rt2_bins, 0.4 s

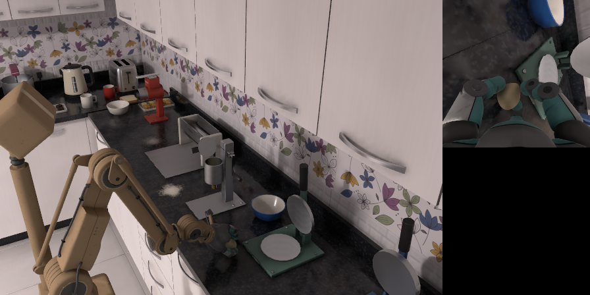R 607 39 46, 77 7 -63, 39 -84 39, 36, tips 0 -31 121, 17 10 117, -30 17 121. Camera -10 -1034 1098, 42 78 -47, 88 -48 -1

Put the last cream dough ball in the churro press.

0 132 151 184 129 127 150 215 128 128 128 129 128 127 128 128 128
